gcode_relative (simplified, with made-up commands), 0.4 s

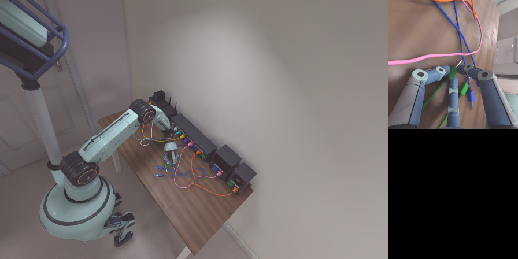R 454 -99 819, -30 -71 -64, -93 6 37, 16, tips 0 -15 147, 14 8 147, -14 9 147. Base. Camera -31 -554 1889, 56 41 -72, 72 -67 18

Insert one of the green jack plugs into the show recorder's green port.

G91 G1 X-0.9 Y0.4 Z-1.0 A0.0 B0.0 C0.0 S1.9
M100 (thumb) 0.0 14.7 -11.8
M100 (index) -19.9 -11.3 -17.2
M100 (middle) 20.3 -12.6 -18.5
